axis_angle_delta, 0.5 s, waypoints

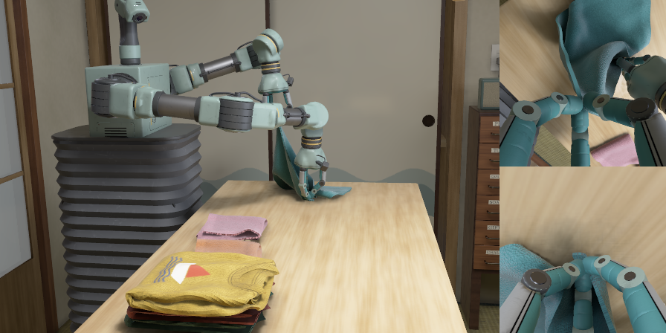R 576 -23 840, -6 10 -99, -100 -3 6, 0, tips 0 -4 147, 7 3 147, -6 4 148. L 471 61 1050, 10 -2 -99, 99 -1 10, 2, tips 0 9 145, 5 -6 143, -6 -7 143. Base. Camera 737 -1786 1290, -19 96 -20, 98 18 -3

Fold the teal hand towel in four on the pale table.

right position: 0.0 0.0 1.4; rotation: -0.07 0.09 0.99 0.1; gripper: 3.6; thumb: 0.0 2.4 -1.7; index: -3.1 -1.6 -2.6; middle: 3.2 -1.9 -2.8
left position: 0.0 0.0 0.1; gripper: 1.0; thumb: 0.0 -1.8 -1.2; index: -1.7 1.3 -1.5; middle: 1.9 1.4 -1.6
base: 0.0 0.0 0.0
